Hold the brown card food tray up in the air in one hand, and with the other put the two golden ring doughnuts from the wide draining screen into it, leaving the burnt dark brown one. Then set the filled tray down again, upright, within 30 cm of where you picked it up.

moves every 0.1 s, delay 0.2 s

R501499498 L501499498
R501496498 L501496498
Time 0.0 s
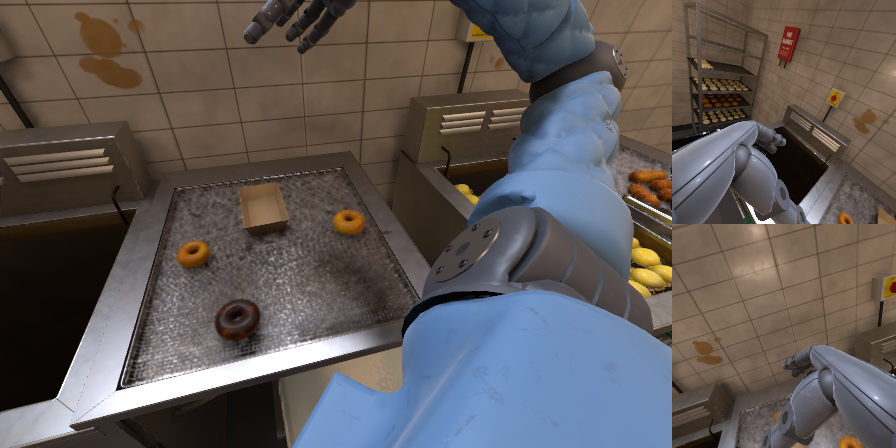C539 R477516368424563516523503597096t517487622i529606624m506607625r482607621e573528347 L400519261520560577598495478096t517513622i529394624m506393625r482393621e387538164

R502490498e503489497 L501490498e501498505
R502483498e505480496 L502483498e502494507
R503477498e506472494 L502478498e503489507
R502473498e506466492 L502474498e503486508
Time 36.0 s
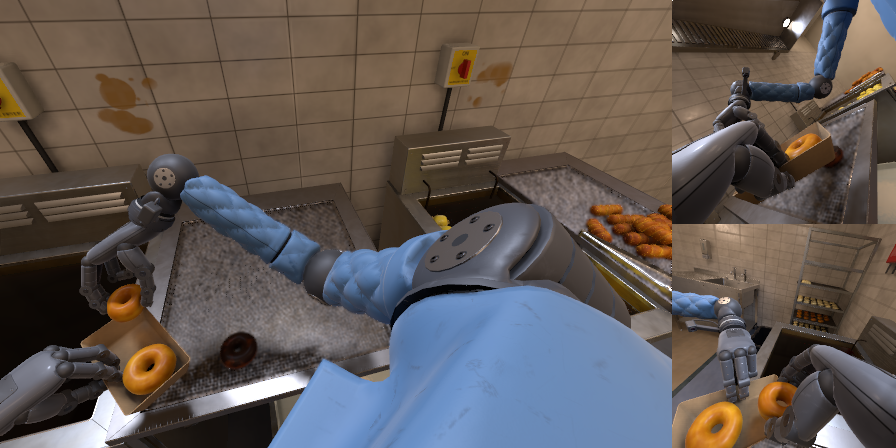C539 R413603325507590456402500483042t517513623i526572625m506572625r487540565e498598336 L413619306538580547456560433000t516461624i524447625m506444625r486457556e410595198

R500523494
R501522499
R501519500
R501510499
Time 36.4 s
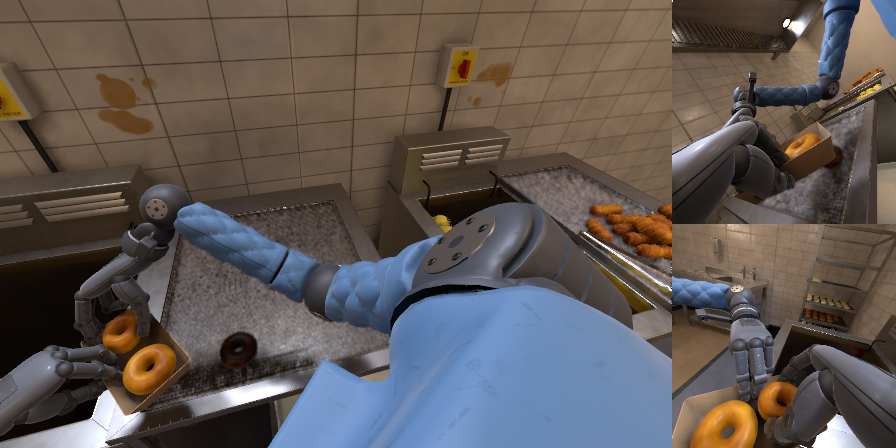C539 R413614321508590456402500481042t517513623i526572625m506572625r487540565e500602333 L413619306538580547456560433000t516461624i524447625m506444625r486457556e410595199

R501503499
hold
hold
hold
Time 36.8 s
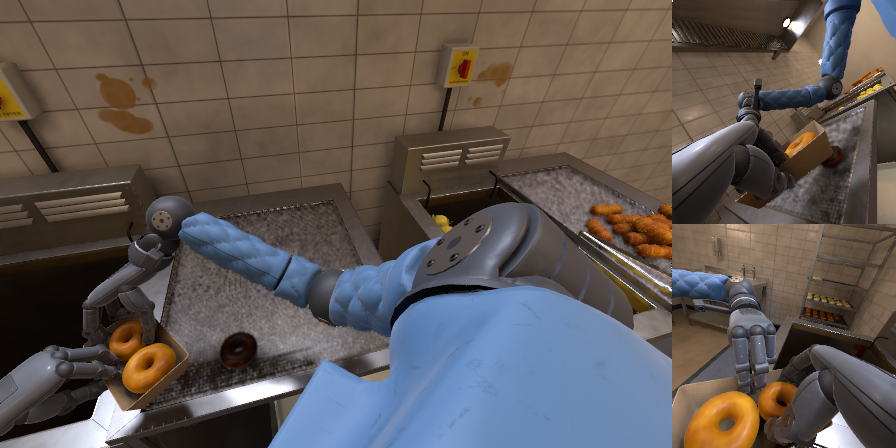C539 R413617321508590457402500481042t517513623i526572625m506571625r487540565e501603332 L413619306538580547457560433000t516461624i524446625m506445625r486457556e410595198

hold
hold
hold
hold
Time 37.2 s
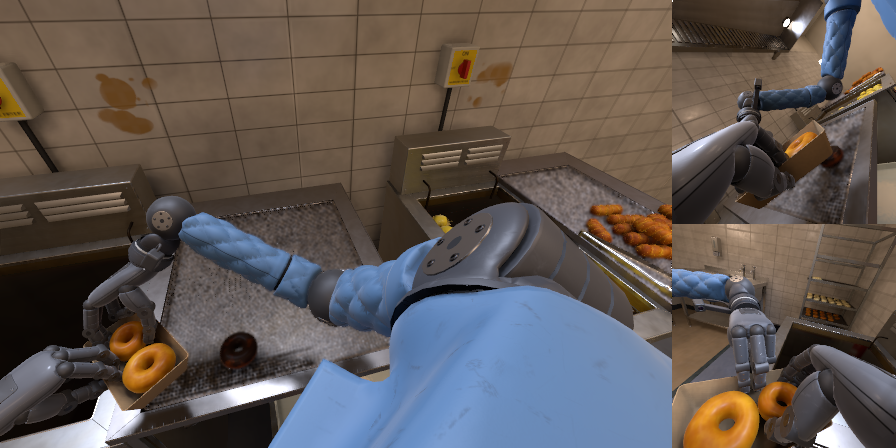C539 R413617321508590457402500481042t517513623i526572625m506571625r487540565e501603332 L413619306538580547457560433000t516461624i524446625m506445625r486457556e410595199

hold
R501499500
hold
hold
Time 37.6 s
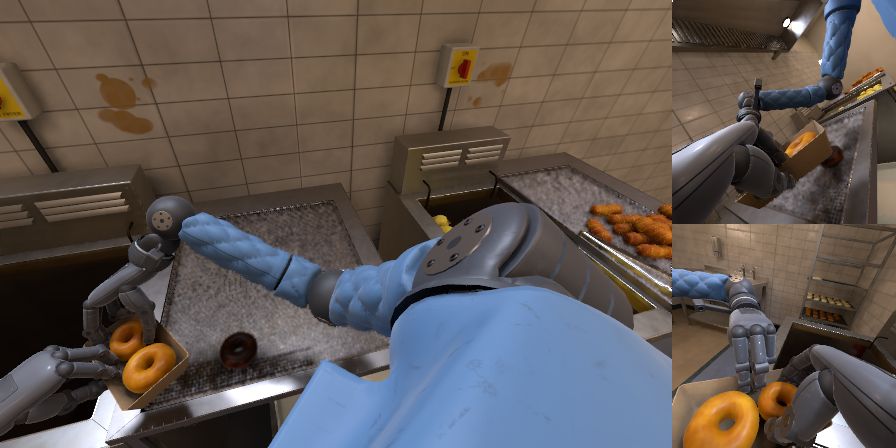C539 R413617321508590457402500481042t517513623i526572625m506571625r487540565e501603332 L413619306538580547456560433000t516461624i524446625m506445625r486457556e410595199

hold
hold
Rt500504500m500499499 Lt502488496m500505498
Rt500502500i500503500m500504499
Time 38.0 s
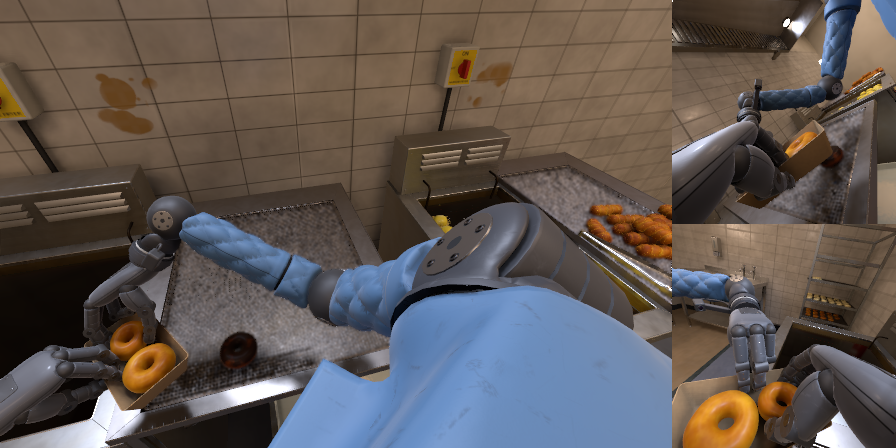C539 R413617321508590457402500481042t517513623i526572625m506571625r487540565e501603332 L413619306538580547456560433000t516461624i524446625m506445625r486457556e410595199

Rt500498500i501509500m500510500r500500501
Rt500497500i501511500m500512500r500500502
Ri501509500m500510500
Rm500507499
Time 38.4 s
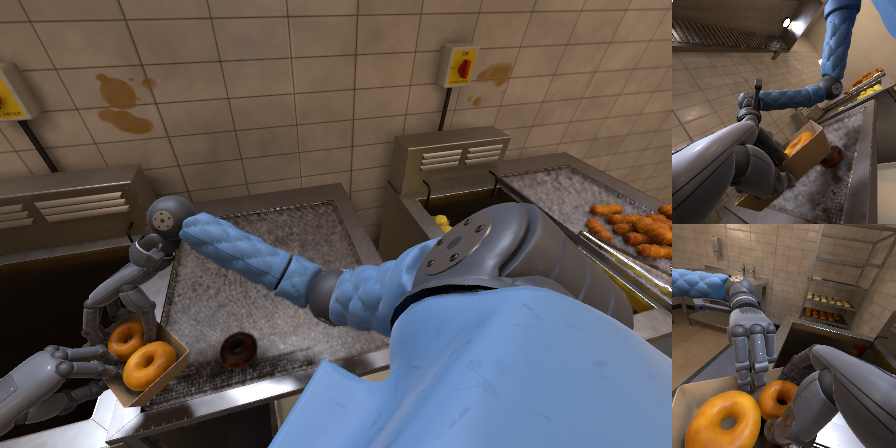C539 R413617321508590457402500481053t517510623i527580625m506579625r487540566e501603332 L413619306538580547457560433000t517461624i524446625m506446625r486457556e410595199

Ri500502500m500505499
Rm500504500
R500495499t500496500i500502500m500506500
R501487499t500497500 L500498499501500500500
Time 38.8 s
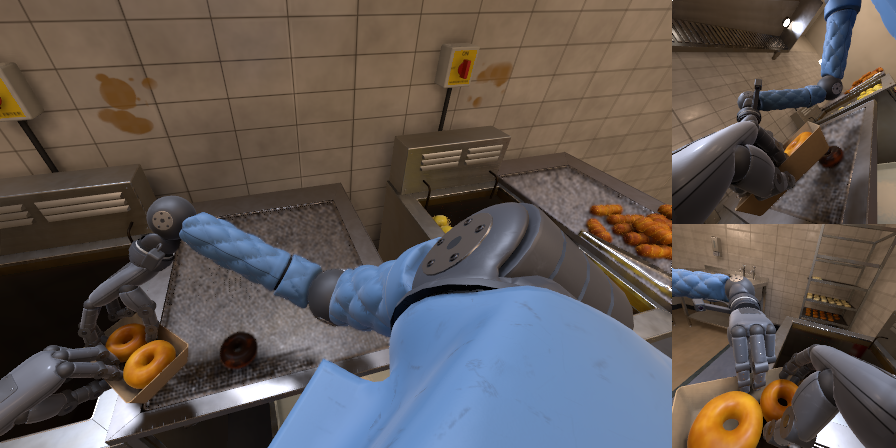C539 R413617321508590457402500481059t517509623i527584625m506586624r487540567e501603332 L413619306538580547457560433000t517461624i524445625m506446625r486457556e410595199

R501479498i500502500
R501474499m500500501 L501498499
R503473500501498502500t500505500i500495500m500495500
R508476503502493507500t500511500i499490500m500489500
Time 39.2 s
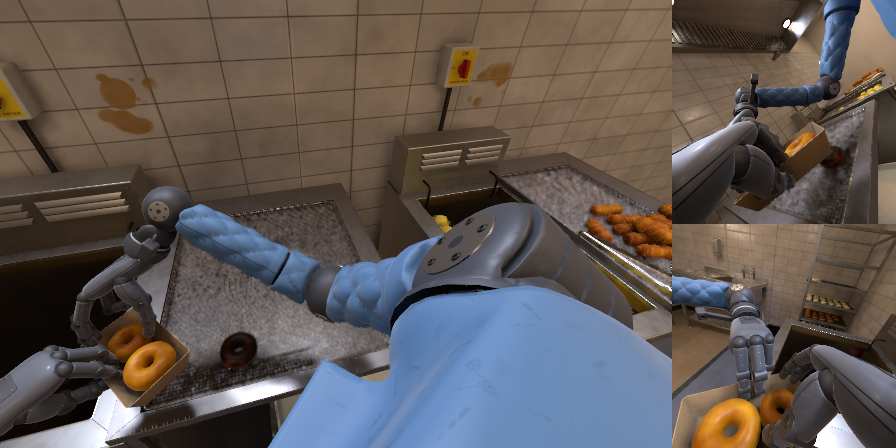C539 R413610321508590457402500481065t517507623i527586625m506591624r487540567e499601334 L413619306538580547457560433000t517461624i524446625m506445625r486457556e410595199

R514480505503488512500t500512500i499488500m500488500 L501499499501500501500
R517486507503486514500t500511500i499488500m500488500 L501499499503500501500
R518491508504486515500t500509500i499488500m500488500 L501498498504499502500
R518493507504486515500t500509500i499489500m500488500 L501498498505499502500
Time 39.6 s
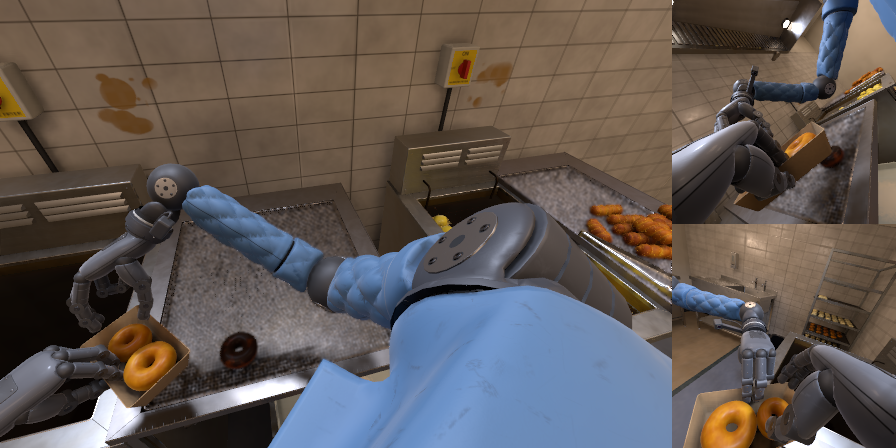C539 R417601324500592461407486466041t517518624i526574625m506578625r487540567e502600337 L413619306537579549456561434000t517461624i524446625m506445625r486457556e411596198

R518495507503486514500t500509500i499494500m500489500 L501499498505499502500
R518497507503486514500t500503500i500497500m500495500 L501499498505499503500
R519499508504486514500t500503500m500497500 L501498498504500503500
R520502507504486514500t500499500i500498500r500500499 L501499498502500501500
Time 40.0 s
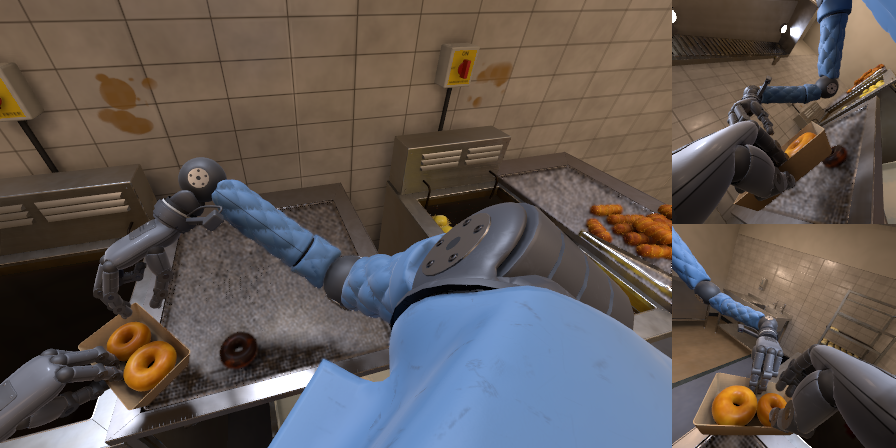C539 R424600328487593465421469447020t517527624i525564625m506565625r487540567e509602339 L413619306534577555455564438000t517461624i524446625m506445625r486457556e412598196

R518505506503487513500t501500500
R512511502503489512500t500501500i500499500 L500498499
R507512499502492509500t500503500i500501500
R503506498501496504500r500500501
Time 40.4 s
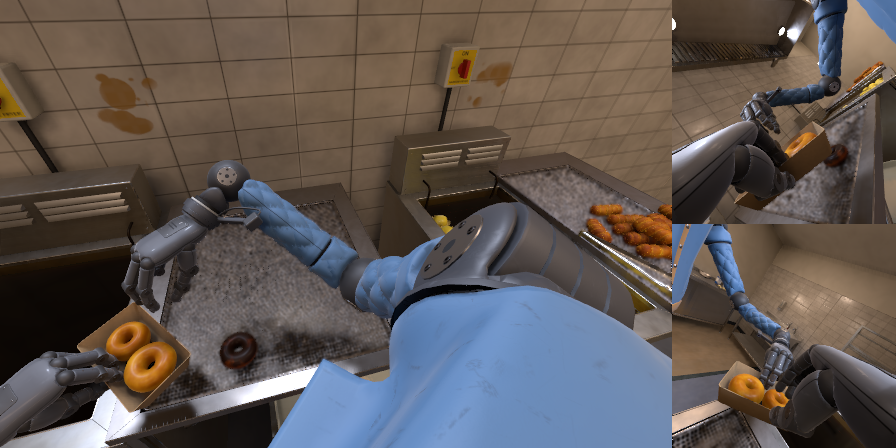C539 R431603330475591466440458432019t517527624i525563625m506564625r487540566e516604338 L413619306533576556454565439000t517461624i524446625m506445625r486457556e412598196

hold
hold
hold
hold
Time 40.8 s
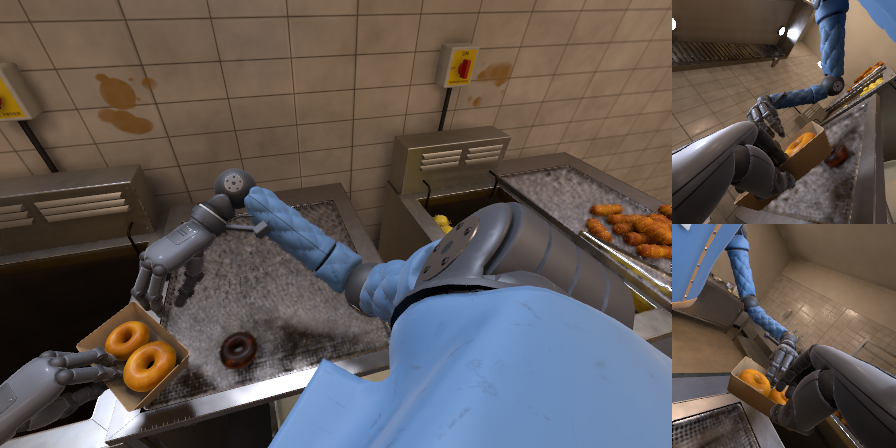C539 R431604330473590466444456429017t517530624i525564625m506564625r487540567e516605338 L413619306533576556454565439000t517460624i524446625m506445625r486457556e412598196

R496506495502499499500e493502496
R492514492503498499500
R490518490503497499500
R491519490504497498500
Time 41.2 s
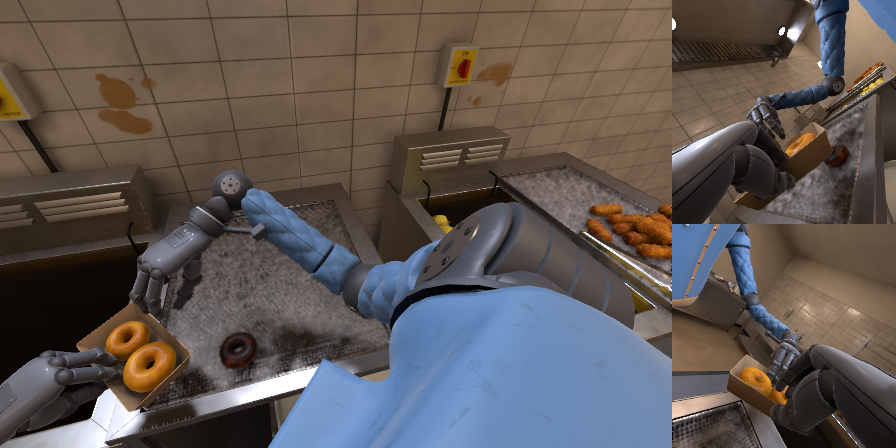C539 R429608329474591467445459427017t517530624i525564625m506564625r487540567e514605336 L413619306533576556454565439000t517461624i524446625m506445625r486457556e412598196

R493518491
R496515493
R499508495501500500500
hold
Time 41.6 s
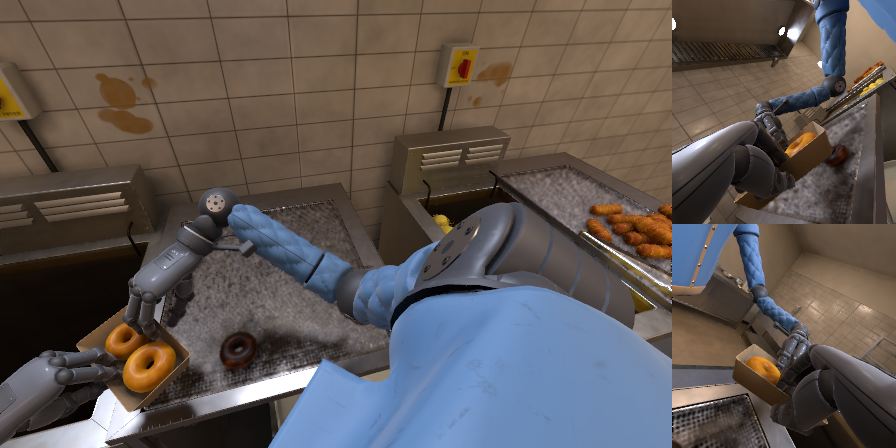C539 R426616326477593470446462425017t517530624i525564625m506564625r487540567e513606334 L413619306533576556454565439000t517461624i524446625m506445625r486457556e412598196

hold
Rt500503500i500496500m500497500
Rt500505500i499494500m500495500
Rt500505500m500495500
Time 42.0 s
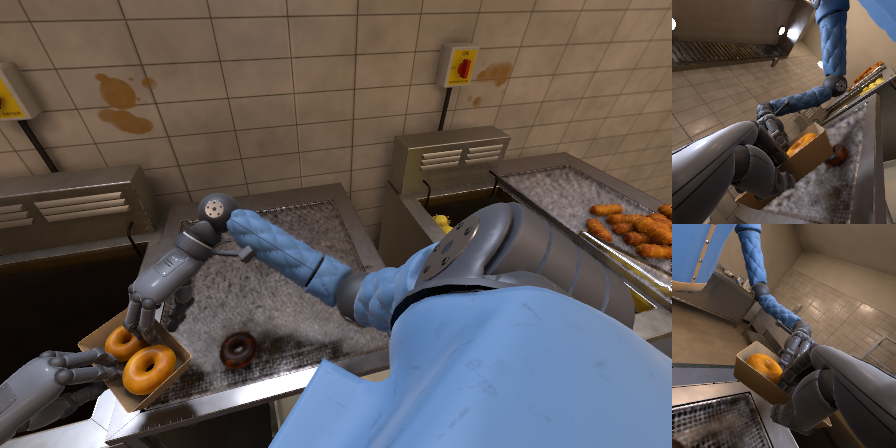C539 R426616325477593470446463424016t517531624i525563625m506563625r487540567e513607334 L413619306533576556454564439000t517461624i524446625m506445625r486457556e412598196

Rt500505500i499494500m500495500
Rt500505500i499494500m500495500
Rt500505500i499493500m500495500
Rt500505500i500499499m500499500
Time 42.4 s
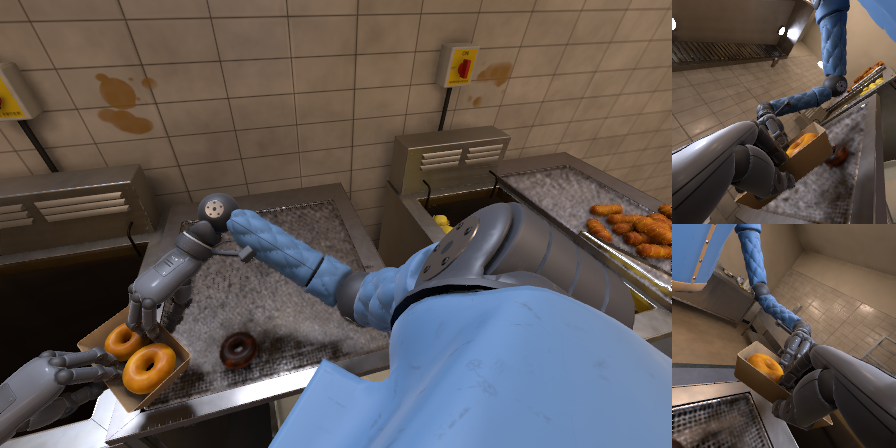C539 R426616325477593470446463424003t517537624i524557626m506557625r487540567e513607334 L413619306533576556454565439000t516461624i524446625m506445625r486457556e412598196

Rt500502500i500498499m500499500
Rt500504498i500494498m500497498r500500499
Rt501508497i499491498m500495498r500500497
Rt501510496i499490497m500493497
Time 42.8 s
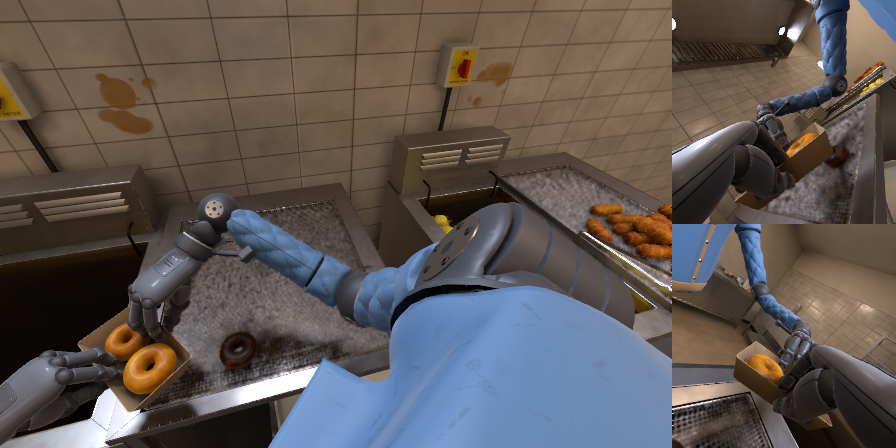C539 R426616325477593470446463424000t517539624i524556626m506556625r487540567e513607334 L413619306533576556454565439000t516461624i524446625m506445625r486457556e412598196

Rm500494497r500500497 Lm500505497
Rr500500497 Lt501492497i500505498m500503498r500501502
Rr500500497 Lt501501499i500498500m500498499r500502506
Rr500500497 Lt500506500i501493500m500495500r500502506
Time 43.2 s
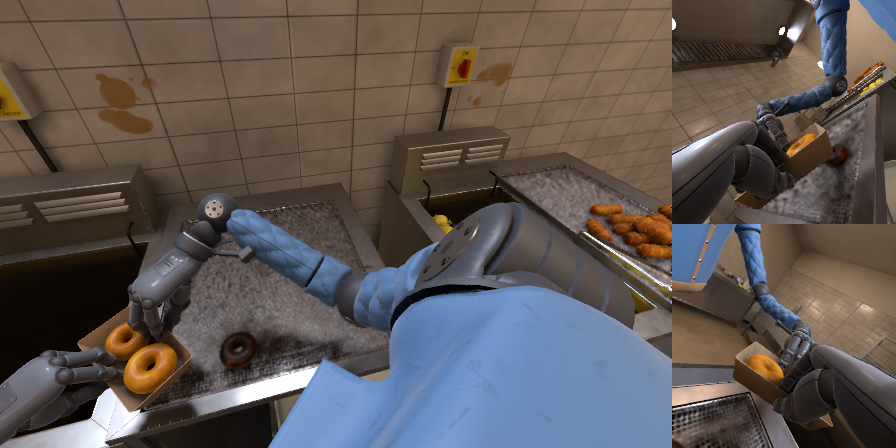C539 R426616325477593470446463424000t517539623i524554626m506555625r487540563e513607334 L413619306533576556454565439000t516460624i524445625m506444625r486457557e412598196

Lt500507500i501491500m500495500r500501505
Rr500500497 Lt500507500i501495499m500496500r500501505
Lt500503500i500499499m500498500
Lr500500503
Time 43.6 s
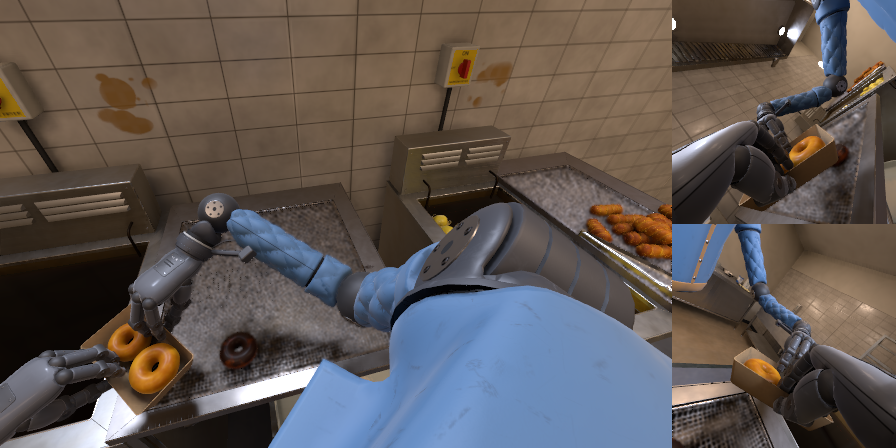C539 R426617325477593471446463424000t516539623i524553625m506554624r487540560e513607334 L413618306533576556454565439012t516467624i525438625m506439625r487460564e412598196

Rr500501498 L501498498t500503500i500498500m500498500
L498492494t500507500i501493500m500494500
L495486489m500494500e492494491
Rr500501499 L492480485e489492488
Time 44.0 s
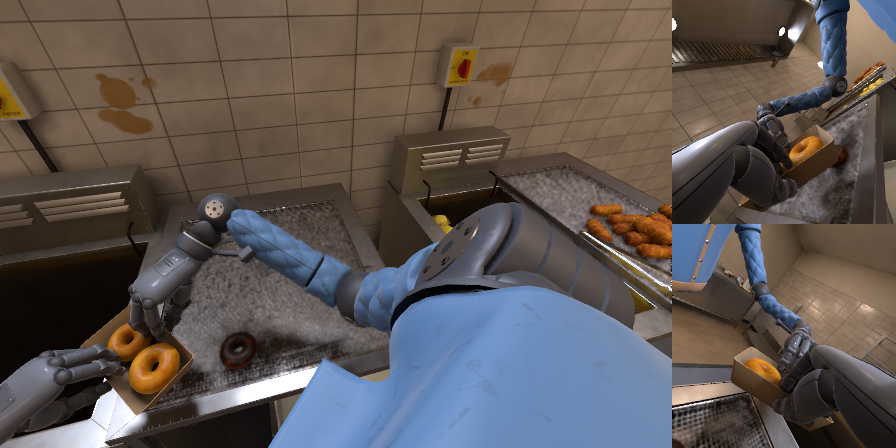C539 R426617325477593471446463424000t516539623i524553625m506554624r487541557e513607334 L413618305533576556454565439018t516470624i525436624m506436625r487460567e412598195

R501499501500501500500 L491476482e489491486
R506499511500506501500 L489468478t500506500i501494500m500494500e488489483
R511498522500512502500 L486461475t500511500i501489500m500488500e486486481
R514498527499516503500 L486459473t500516500i501485500m500484500e486484481
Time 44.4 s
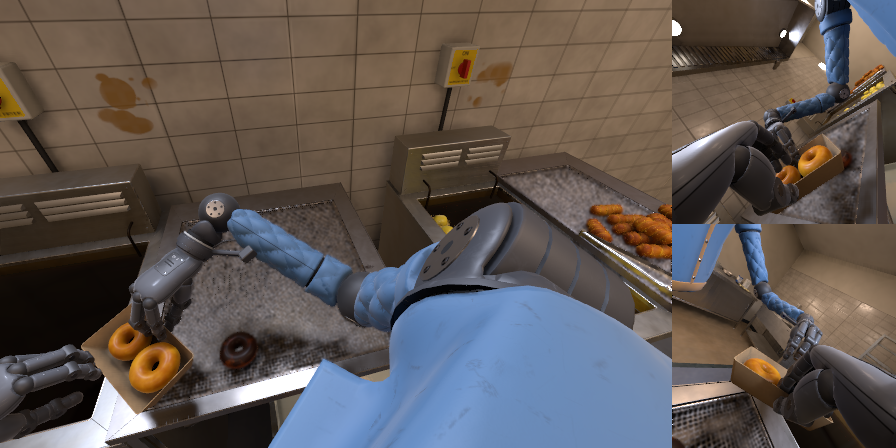C539 R427617328476593471444462426000t516539623i524553625m506554624r486542556e515607334 L408607297533576556454565439028t516476624i526430624m506431625r487460567e407594188

R514499527499518503500 L487460474e487484482
R513499526500519503500 L488466477e490486486
R512499524500519503500 L491475483e493489491
R511499523500519503500 L496485491i500499500e496494496
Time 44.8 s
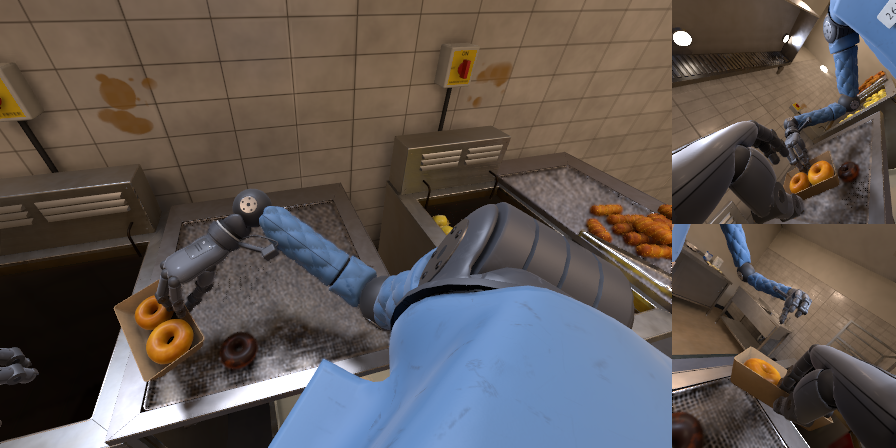C539 R432617340465591478428459444000t516539623i524553625m506554624r486542556e526610333 L402591287533576556454565439058t516491624i527416624m506416625r487460567e401588179

R511500521500519503500
R510499521500519504500 L500499499
R510499520499519504500
R510499519499519503500
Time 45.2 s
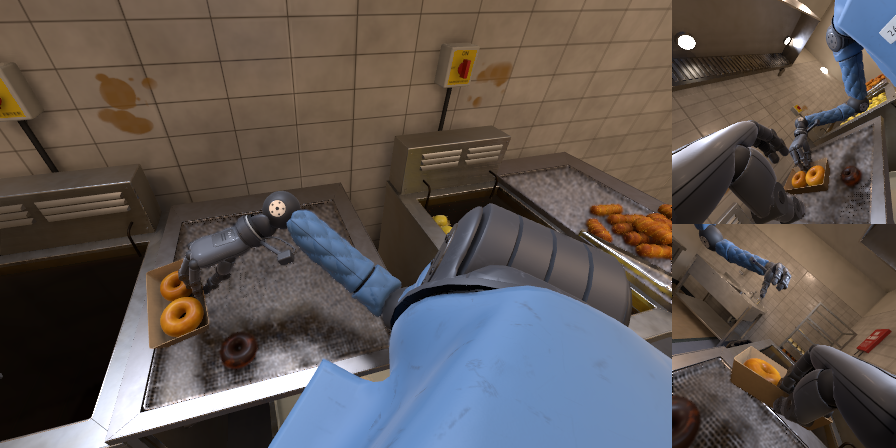C539 R436617350456589490417455466000t516539623i524553625m506554624r486542556e535613328 L401588285533576556454565439060t516492624i527415624m506415625r487460567e400586178

R510500519500519503500e508508483
R509500519500519503500e505509481
R509500519500519503500e503508481
R509499519500519503500e501508481
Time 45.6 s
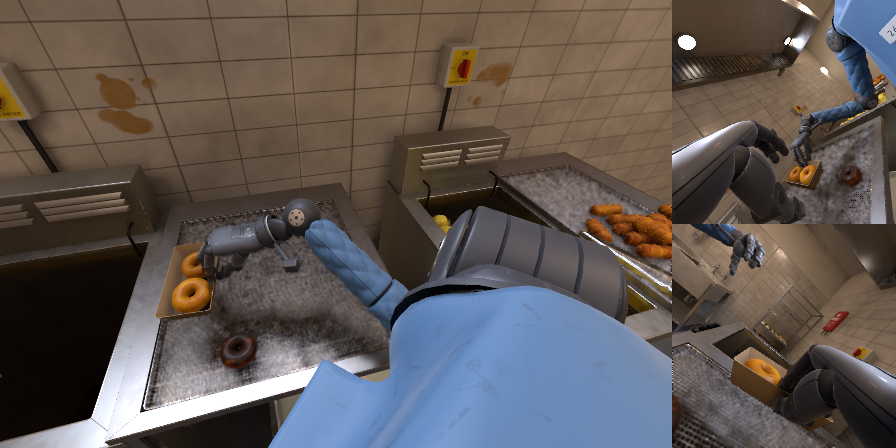C539 R440617360451587502413451492000t516539623i524553625m506554624r486542556e540616321 L401588285533576556454565439060t516492624i527415624m506415625r487460567e400586178

R510500518500518503500e498508481
R510501519500518503500
R509501519500519503500 L501498499
R509501519500519503500
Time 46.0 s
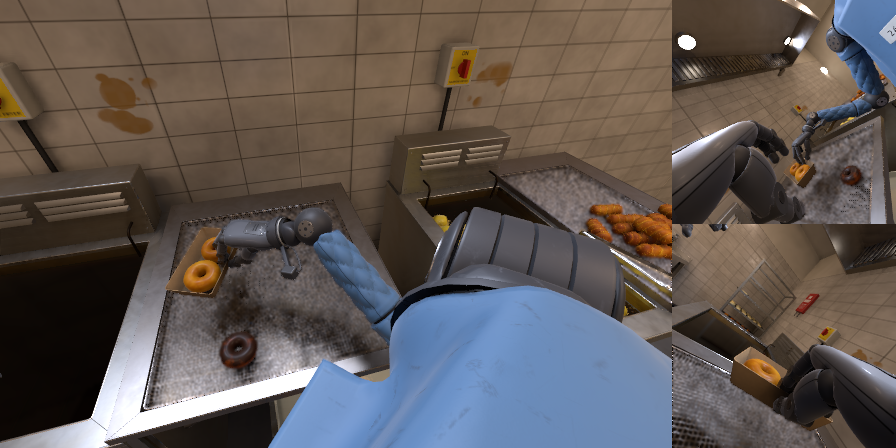C539 R444618369449585516417447516000t516539623i524553625m506554624r486542556e540620312 L401588285533576556454565439060t516492624i527415624m506415625r487460567e400586178

R509501520500519503500e497503488
R509502521500519503500e503501495
R510503522500519503500e501501495
R510505523500519503500e496501494
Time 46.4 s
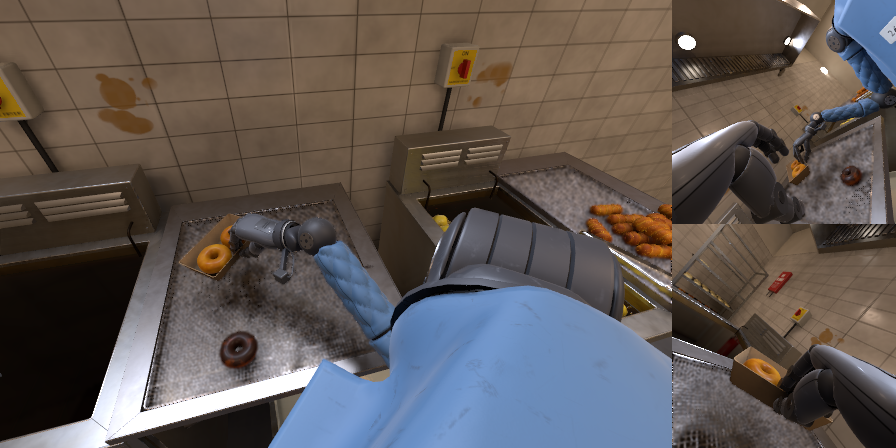C539 R447619379452583529427444539000t516539623i524553625m506555625r486542556e539621307 L401587285533576556454565439060t516492624i527415624m506415625r487460567e400586178

R510506525500519503500e492501494
R511509527500519503500e488502495
R512514527500518503500e488502496
R510519522500512502500e500499504
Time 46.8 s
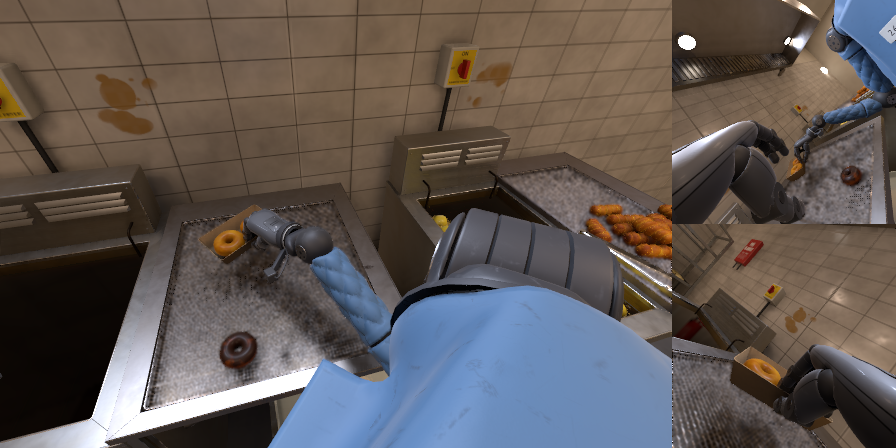C539 R452623391459581541444442558000t516539623i524553625m506555624r486542556e536622304 L401588285533576556454565439060t516492624i527415624m506415625r487460567e400586178

R507521514e512496512
R505514507e510497510
hold
hold
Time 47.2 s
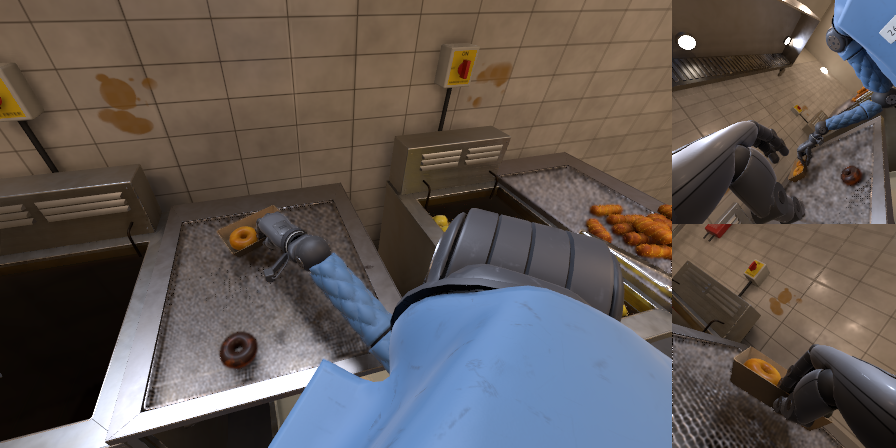C539 R455631398462581545451441564000t516539623i524553625m506554624r486542556e539621307 L401588285533576556454565439060t516492624i527415624m506415625r487460567e400586178

hold
hold
hold
R500497499
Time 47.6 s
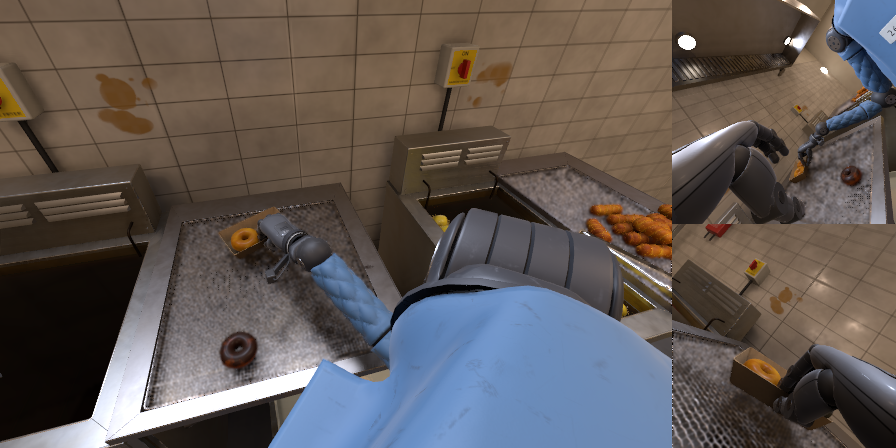C539 R455631398462581546451441564000t516539623i524553625m506554624r486542556e539621307 L401588285533576556454565439060t516492624i527415624m506415625r487460567e400586178

hold
hold
hold
R501508500497500500500
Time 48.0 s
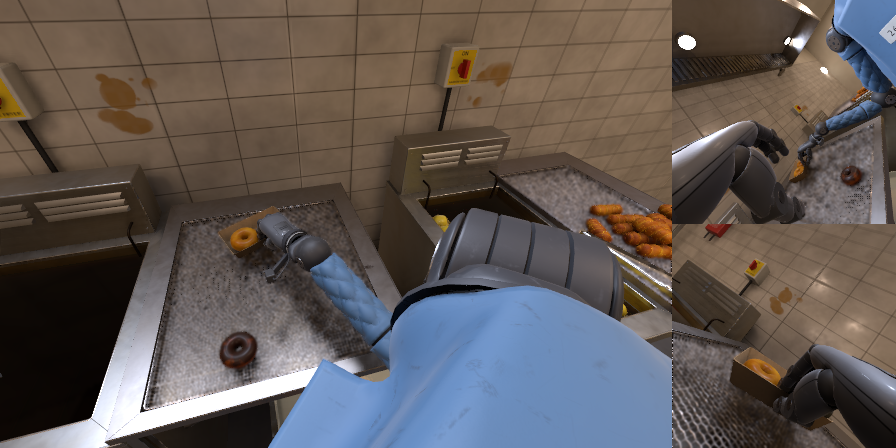C539 R455631398462581546451441564000t516539623i524553625m506554624r486542556e539621307 L401588285533576556454565439060t516492624i527415624m506415625r487460567e400586178

R501516501494500499500
R501519501495500499500
R500516501497500500500t501508498i500494498m500496498 L501499499
R501510500498500500500t500503499i500498499m500499499
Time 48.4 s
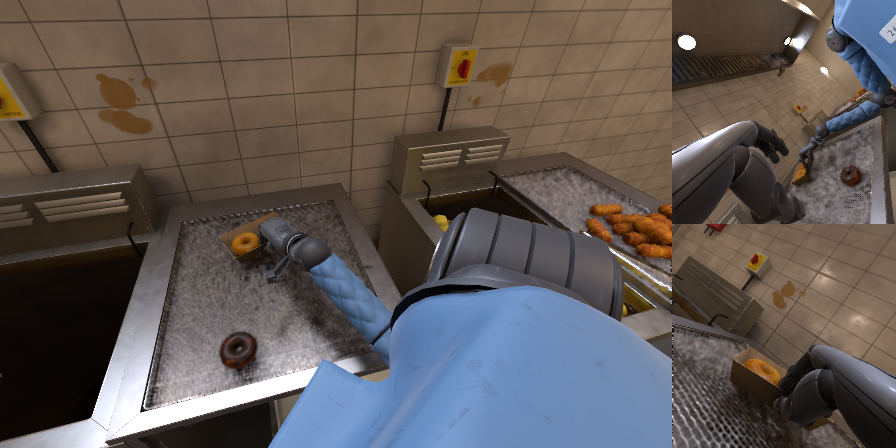C539 R455637399463584541450445567000t516539623i524553625m506554624r486542556e539621308 L401588285533576556454565439060t516492624i527415624m506415625r487460567e400586178

Rt500499500i500501500m500501500
Rt500499500i500501500m500501500
Rt500498500i500502500m500502500
Rt500498500i500502500m500502500
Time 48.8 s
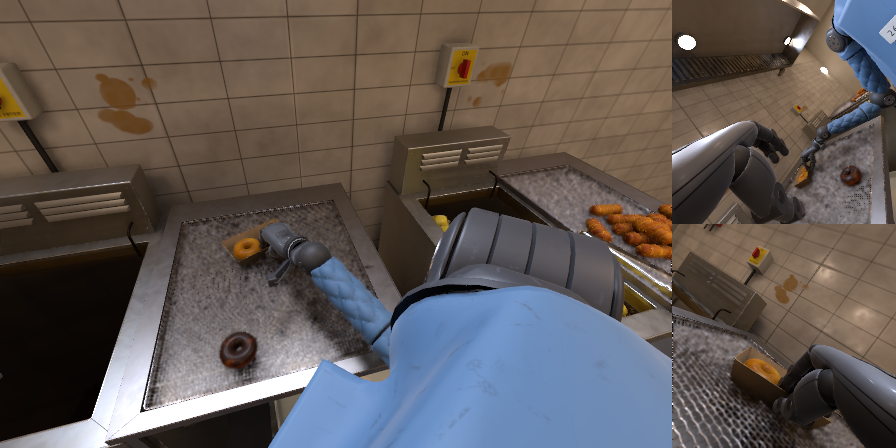C539 R455640399463584539450447568001t516537624i524555626m506556625r486542556e539621308 L401588285533576556454565439060t516492624i527415624m506415625r487460567e400586178

Rt500494500i501508500m500506500r500499502
Rm500504500r500499505
Rt501497500i500505499m500503500r500498507
Rr500499506
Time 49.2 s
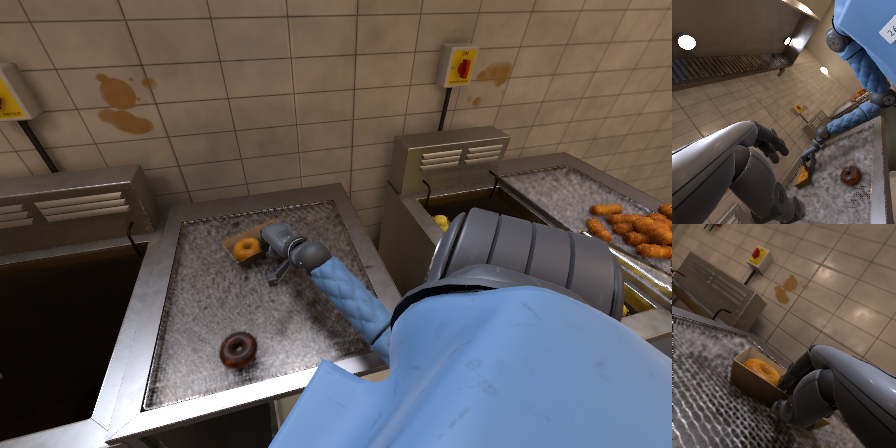C539 R455640399463584539450446568011t516533624i525561625m506561625r487541558e539621308 L401588285533576556454565439060t516492624i527415624m506415625r487460567e400586178

Rr500499505
hold
Rr500500502
hold
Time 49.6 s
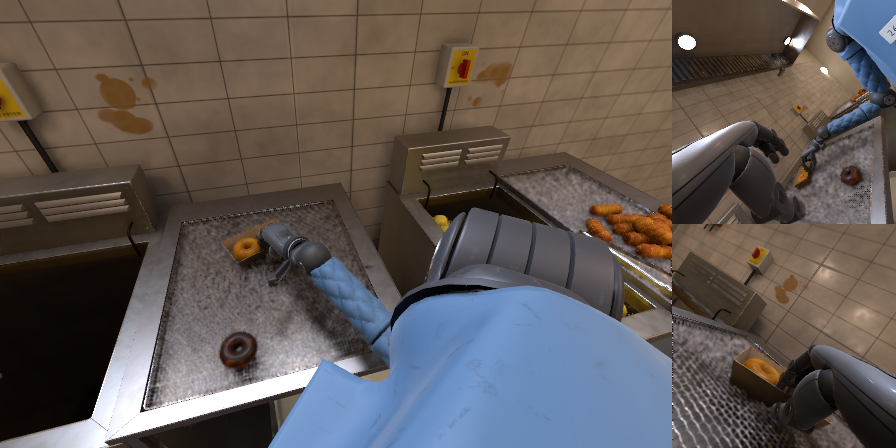C539 R455640399463584539450446568013t517532624i525562625m506561625r487540565e539621308 L401588285533576556454565439060t516492624i527415624m506415625r487460567e400586178

hold
R503491495t500495500i500505500m500506500r500500501
R507483492t500494500i501506500m500507500
R511477489t500494500
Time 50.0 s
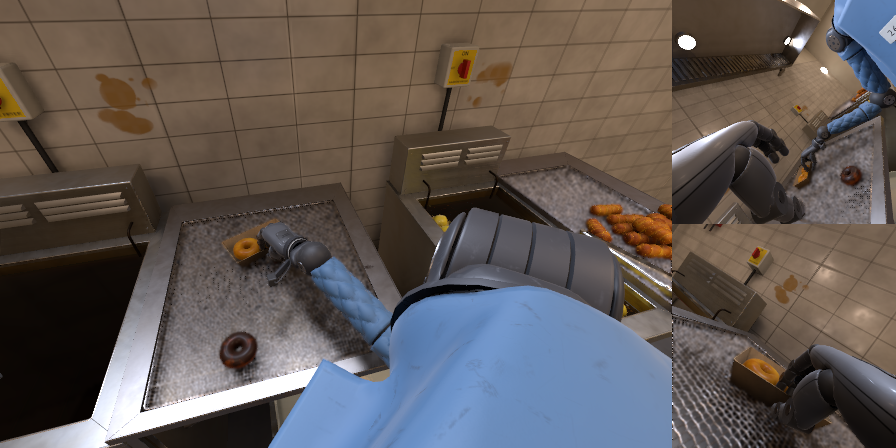C539 R455638398463584539450446568015t517531624i525563625m506562625r487540566e539621308 L401588285533576556454565439060t516492624i527415624m506415625r487460567e400586178

R512473488t500498500i500501500m500501500
R514466485t500495500i500505500m500505500
R516458482t500490500i501510500m500510500
R518455481t500484500i501515500m500515500
